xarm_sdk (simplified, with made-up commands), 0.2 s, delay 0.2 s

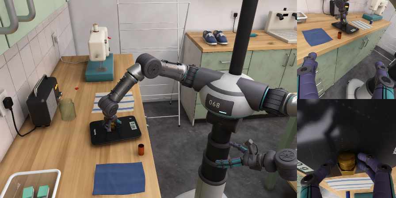R 340 -384 35, -30 -28 -91, 68 -74 0, 33, tips 0 -22 96, 8 22 97, -8 22 97. L 332 120 162, -4 -93 -36, -99 0 10, 83, tips 0 50 96, 8 -49 97, -8 -49 97. Camera 898 252 671, -68 -53 -51, -61 79 0
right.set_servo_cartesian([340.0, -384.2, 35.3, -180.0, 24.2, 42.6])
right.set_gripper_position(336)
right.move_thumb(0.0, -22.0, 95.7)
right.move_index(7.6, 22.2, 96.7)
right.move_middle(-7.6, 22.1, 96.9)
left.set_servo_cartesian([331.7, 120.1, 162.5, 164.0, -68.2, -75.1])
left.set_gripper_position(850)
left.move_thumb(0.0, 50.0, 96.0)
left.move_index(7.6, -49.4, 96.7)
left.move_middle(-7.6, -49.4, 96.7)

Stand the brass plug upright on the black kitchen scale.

right.set_servo_cartesian([340.0, -384.3, 35.4, -180.0, 24.2, 42.6])
right.set_gripper_position(70)
right.move_thumb(0.0, -6.6, 91.9)
right.move_index(7.6, 10.0, 94.2)
right.move_middle(-7.6, 9.3, 94.2)
